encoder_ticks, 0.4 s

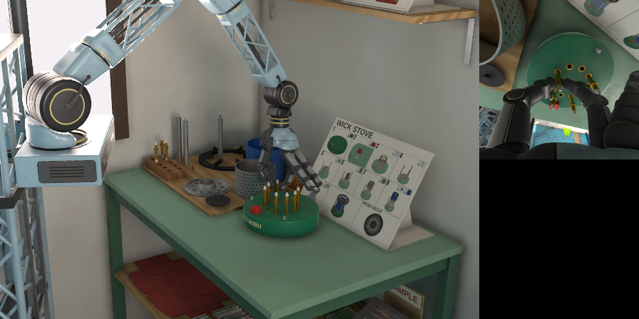R joints -32 48 -8 101 -1 37 62, 657 255 911, -3 -14 -99, 82 -58 6, 11, tips 0 -18 176, 30 124 157, 0 16 179, -30 124 158. Torso joints 610. Base. Camera 386 -1726 1717, 7 94 -34, 100 -8 1
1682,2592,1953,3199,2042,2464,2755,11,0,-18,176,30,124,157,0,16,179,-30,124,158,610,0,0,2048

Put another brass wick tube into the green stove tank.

1681,2589,1952,3202,2042,2465,2756,0,0,-13,174,30,118,163,0,7,175,-30,116,165,610,0,0,2048
